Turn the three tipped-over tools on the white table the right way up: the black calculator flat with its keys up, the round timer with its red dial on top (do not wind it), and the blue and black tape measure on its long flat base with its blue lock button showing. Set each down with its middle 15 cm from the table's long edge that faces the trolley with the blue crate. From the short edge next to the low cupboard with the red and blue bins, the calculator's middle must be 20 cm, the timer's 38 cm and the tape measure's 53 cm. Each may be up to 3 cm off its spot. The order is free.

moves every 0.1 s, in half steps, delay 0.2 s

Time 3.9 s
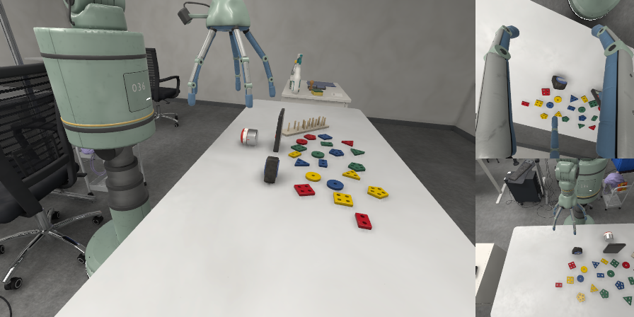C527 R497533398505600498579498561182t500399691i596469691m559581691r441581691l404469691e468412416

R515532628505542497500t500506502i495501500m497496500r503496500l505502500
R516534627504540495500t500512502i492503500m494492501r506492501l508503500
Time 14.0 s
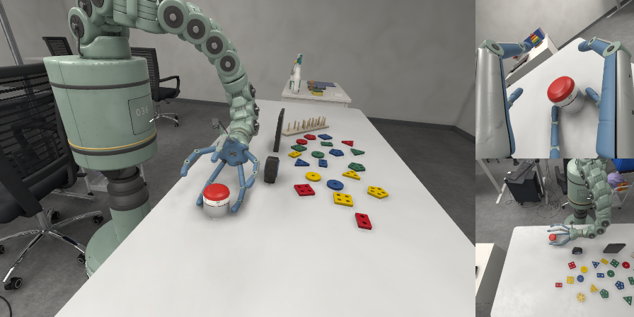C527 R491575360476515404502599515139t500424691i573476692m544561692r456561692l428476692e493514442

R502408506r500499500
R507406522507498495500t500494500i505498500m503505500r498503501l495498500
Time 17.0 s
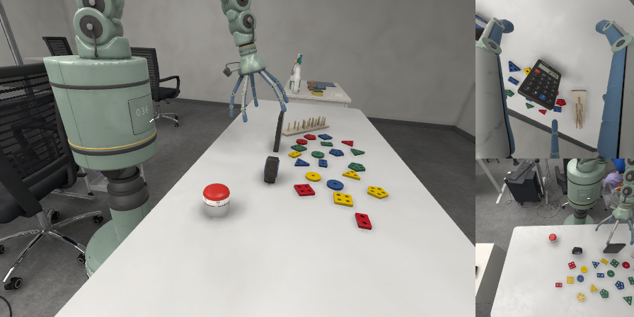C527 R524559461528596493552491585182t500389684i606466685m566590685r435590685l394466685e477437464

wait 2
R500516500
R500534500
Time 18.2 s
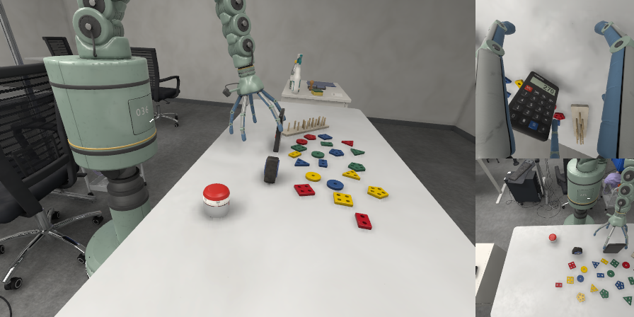C527 R524577461528596493552491585182t500393688i602467687m564587687r436588687l397467687e484453468

Rt500509502i491503502m494492502r507491502l510503502
R500502500t500509502i488504502m493490502r508489502l513504502
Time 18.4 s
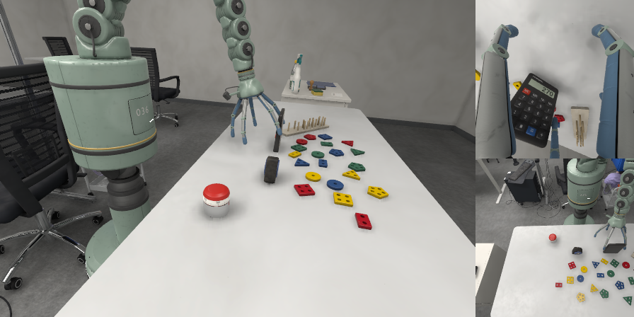C527 R524579461528596493552491585182t500396690i600468689m562585689r438585690l401468690e485454468

Rt500507501i493502501m494491501r506491500l511504500
Rt500504500i495502500m497496500r500499500l499500500
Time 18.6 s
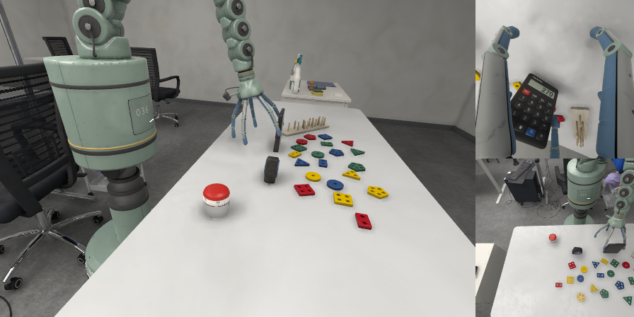C527 R524579461528596493552491585182t500402691i593470691m557579691r443578691l408470692e485454468

Rt500503500i496501500m498497500
Rr499501501
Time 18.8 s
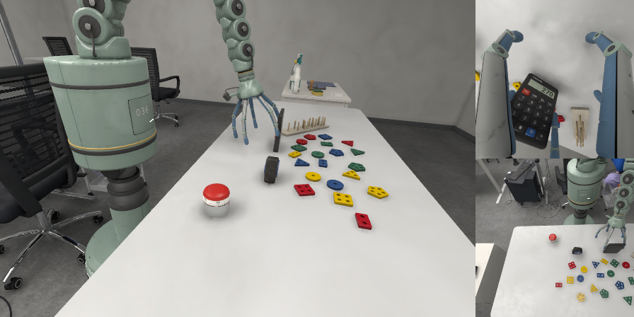C527 R524579461528596493552491585173t500406692i588471692m553574692r445575691l412471691e485454468

Rt500503500
Rt500501500i499500500r501498501l502501501
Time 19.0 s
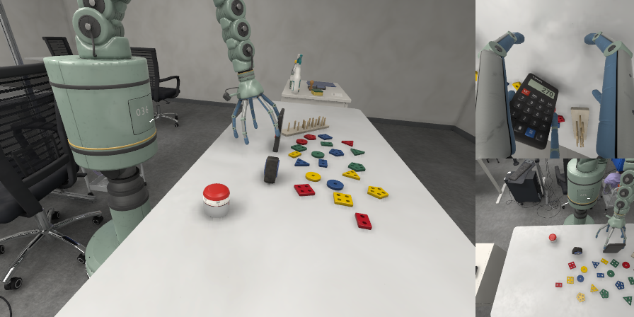C527 R524579461528596493552491585171t500408692i585472692m552572692r444576691l409470691e485454468

R500494500t500504501i492503501m495494501r506492502l509503502
R500486500t500508502i484505503m490487503r511485504l517505504
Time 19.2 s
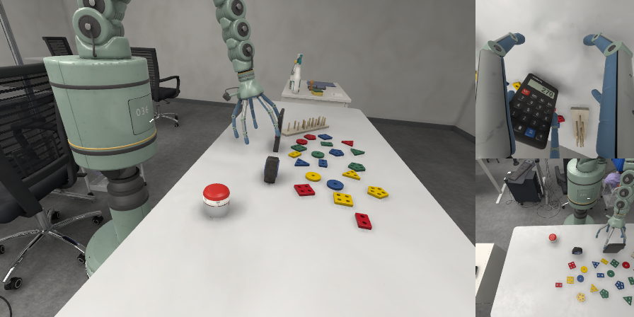C527 R524579461528596493552491585170t500410692i584473692m552572692r444577691l409470691e485454468

R500478500t500514502i478507503m486481503r515480504l523507504
R500472500t500511502
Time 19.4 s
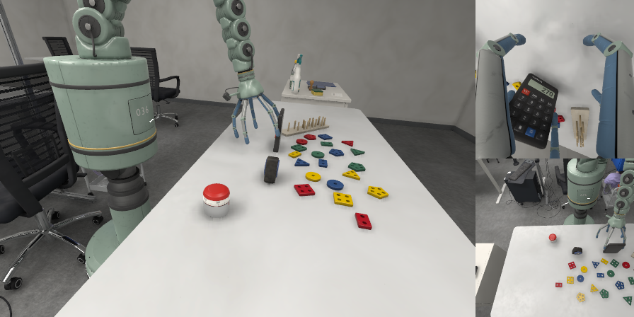C527 R524578461528596493552491585164t500412692i580474692m549568692r446574692l411471692e484453468

R500466500
R501462502t500489497i521493497m513518497r501498499l504501499
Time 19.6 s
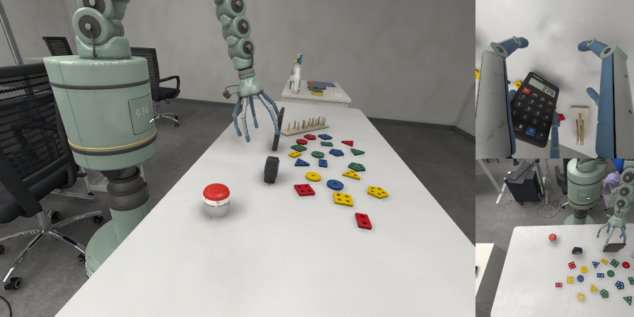C527 R524576460528596493552491585146t500421694i565479694m540556695r447573692l412472692e483451467

R501466502l505502499
R500476500r502497499l506502499
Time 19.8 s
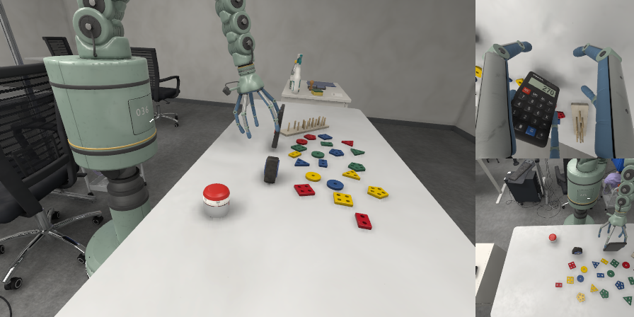C527 R524572461528596493552491585141t500424695i561480695m538552695r447573692l412472692e482447466

R499488498l507502500
Rt500499500r504494500l507502501
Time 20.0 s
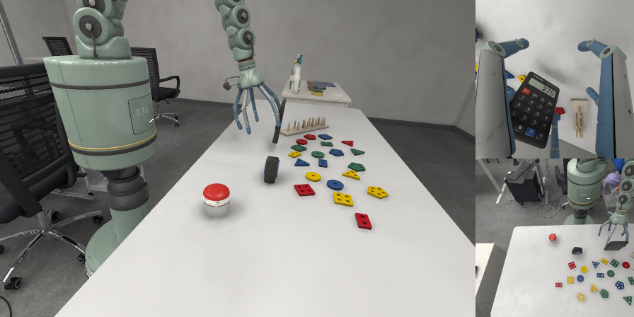C527 R524569461528596493552491585164t500413691i581474692m550569692r446575690l412471690e481445466

Rr505494501l508503502
Rr505493502
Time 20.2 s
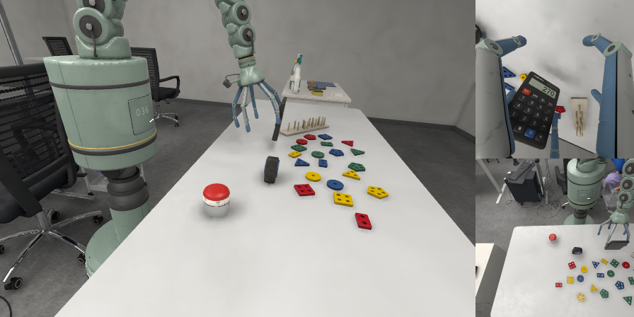C527 R524568461528596493552491585166t500412691i583473692m552571692r446575690l413472689e481445466

Rr505493503l509503503
Rr506492503
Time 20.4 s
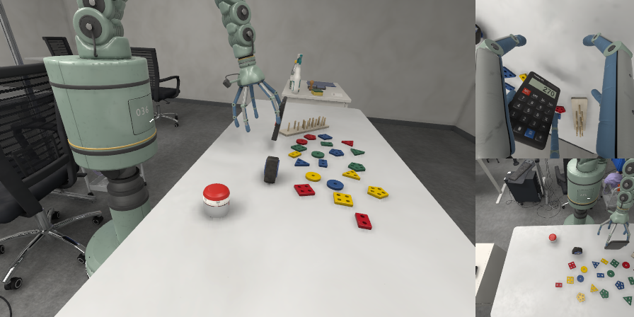C527 R524568461528596493552491585166t500412691i583473692m552571692r446575689l413472689e481445466

Rr506491503l510503503
R500498500r507491503l511503503
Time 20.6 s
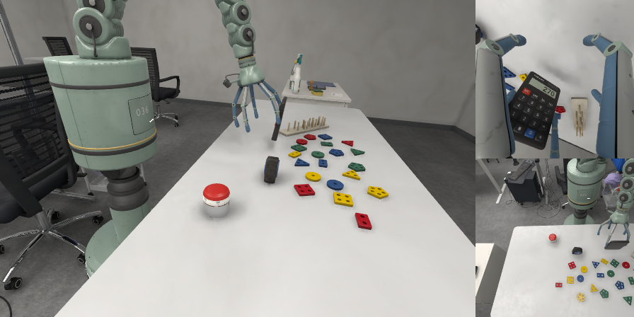C527 R524568461528596493552491585167t500412691i583473692m552571692r446575690l413472690e481445466

Rr507490503
Rl512504503
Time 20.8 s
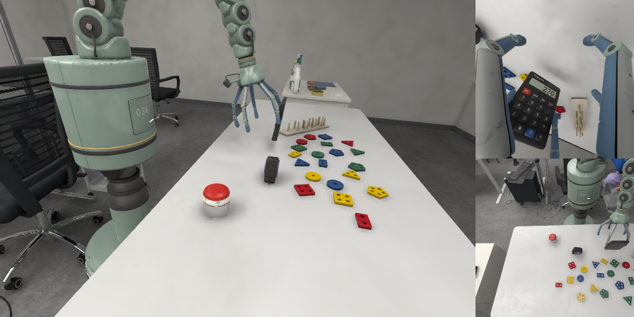C527 R524568461528596493552491585166t500412691i583473692m552571692r446574690l413472691e481445466

Rr508489503
Rl513504503
R499492496496496501500r509488503l513504503
R497480488489490502500r509488504l514505504
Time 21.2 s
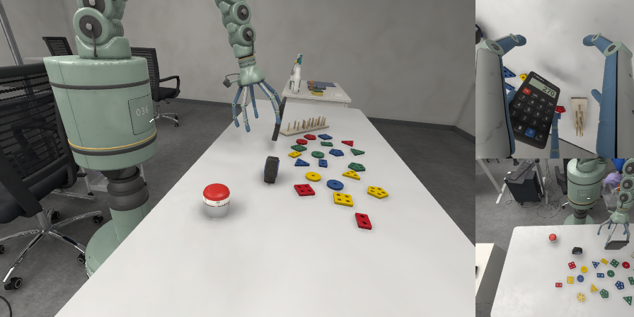C527 R524568461528596493552491585166t500412691i583473692m552571692r446574690l413472691e481444466

R490468471482484505500r509487504
R482462449475478510500r510487504l515505504
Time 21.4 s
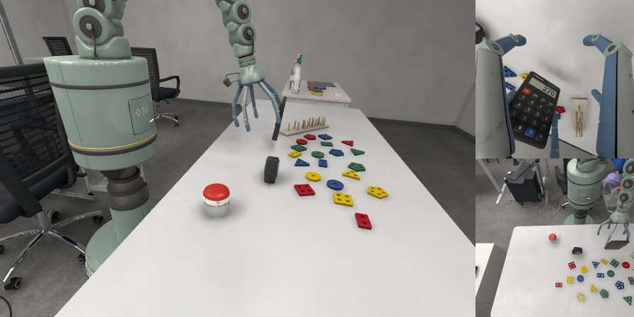C527 R524566459527596490550495587166t500412691i584473692m552571692r446574691l413472691e480443466

R473462424470474516500l516505503
R466466407466470518500r510486503
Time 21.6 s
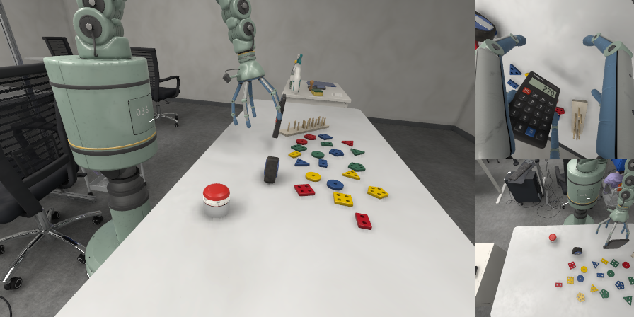C527 R522562454525596484543504590166t500412691i584473692m552571692r446574691l413472691e478440466

R459470394464468522500l517506503
R459472390465470524500r511485503
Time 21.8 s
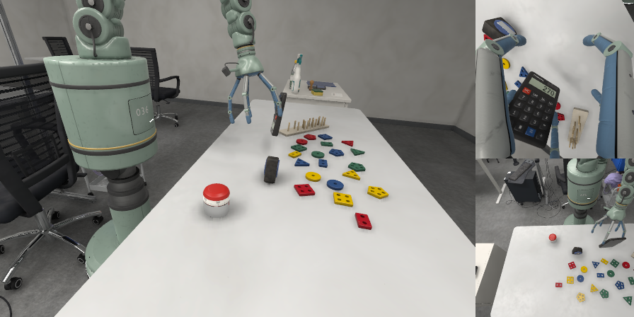C527 R518558444521595476532517593166t500412691i584473692m552571692r446574691l413472691e477437464

R461474386466470525500l518506503
R463476385466472525500r512484503
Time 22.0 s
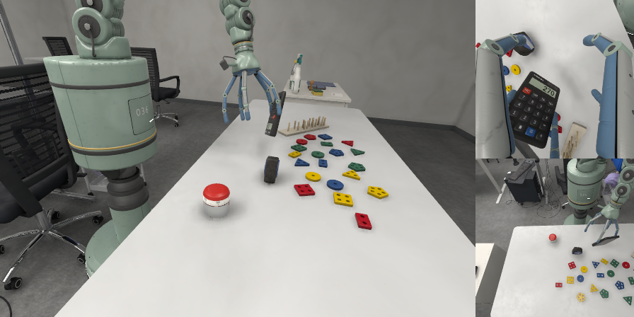C527 R514555432516593467519530593166t500412691i584473692m552571692r446574691l414472691e476436462

R464478387468472527500
R464480384467472530500r513483503l519506502
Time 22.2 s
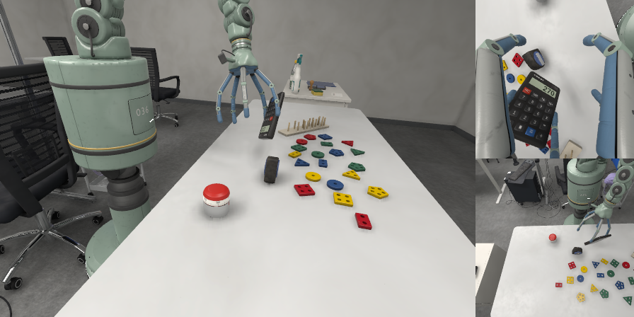C527 R509553419512590458506542591166t500411691i584473692m552571692r446574691l414472691e476436459

R463482382470474530500
R466484383471474532500r513482504
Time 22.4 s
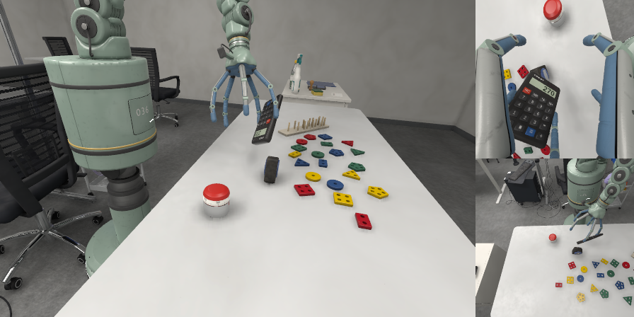C527 R505551406507586449491552585166t500411691i584473692m552571692r446574691l414472691e477437456

R466488383473474535500l520506503
R468492382473476538500r514481504
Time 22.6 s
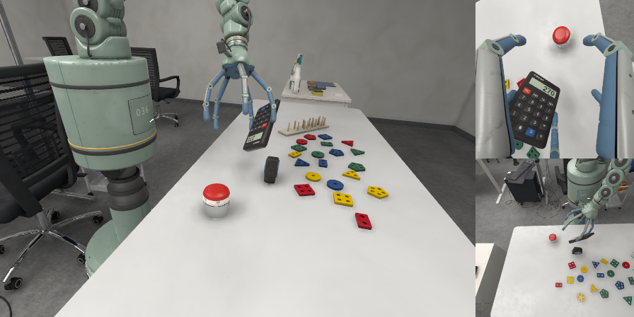C527 R501549393503581441477558578166t500411691i584473692m552571692r446574691l414472690e477439452

R467496380473478538500l521507504
R468500382474478540500r514480504
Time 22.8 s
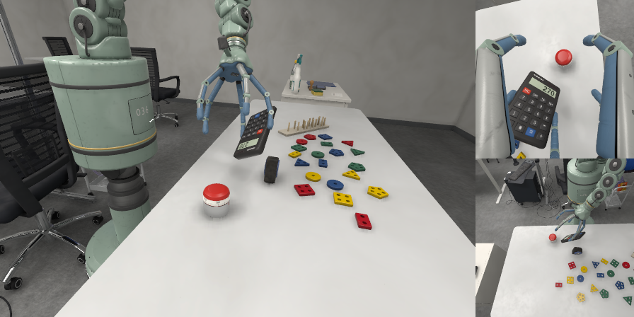C527 R498547380497575434462560570166t500411691i584473692m552571692r446574691l414472690e479442447

R469506381475478541500l522507504
R471512379476480543500r515479504
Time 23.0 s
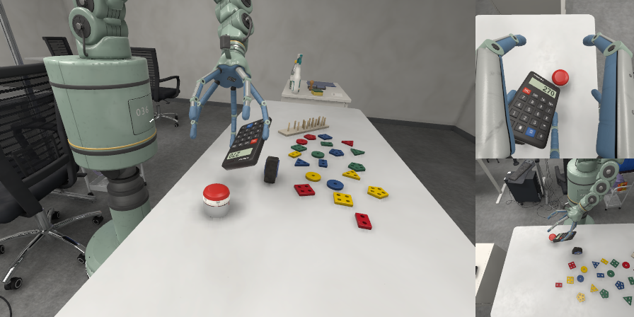C527 R494547368493568427448560561166t500411691i584473692m552571692r446574691l414472690e482447442

R474520380479482543500l523507504
R470530382480484545500r516479504
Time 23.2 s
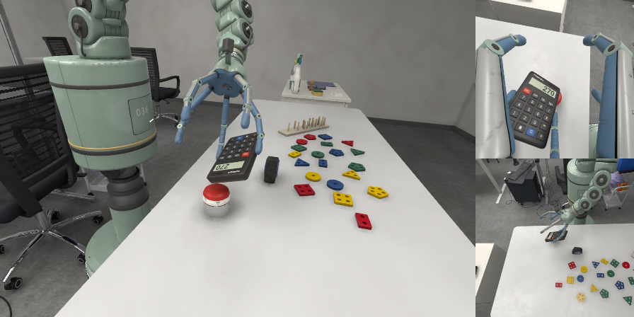C527 R491547354488560421435555552166t500411691i584473692m552571692r447574691l414472690e484453435

R473538383480484542500r516478504l524508504
R474550387482486541500
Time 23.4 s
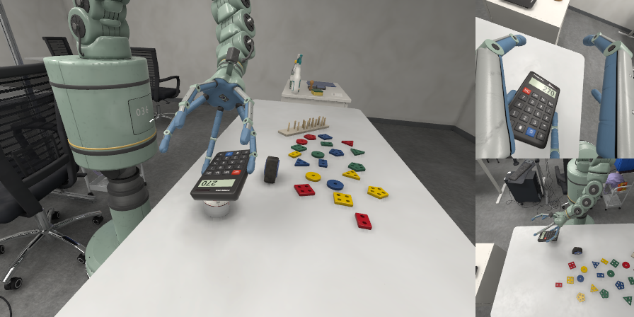C527 R487549341482552417424547545166t500411691i584473692m552571692r447573691l414472690e486462427

R473562397488490535500r516477504
R474568412490492524500l525508505
